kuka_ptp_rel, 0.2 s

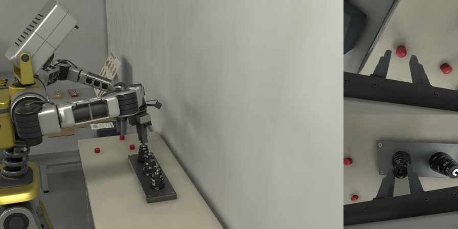R joints 95 0 -102 74 -88 77 -118, 478 66 123, 12 3 -99, 21 -98 0, 27. L joints 89 63 -107 89 -90 71 -136, 455 377 44, 0 -1 -100, 31 -95 1, 39. Torso joints 460. Base. Camera 51 -1527 813, 31 89 -33, 94 -33 0

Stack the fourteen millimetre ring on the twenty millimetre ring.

R: PTP_REL {A1 -0.79, A2 -0.13, A3 -0.54, A4 -0.20, A5 -0.58, A6 -0.73, A7 0.08}
R: GRIP(17.2)
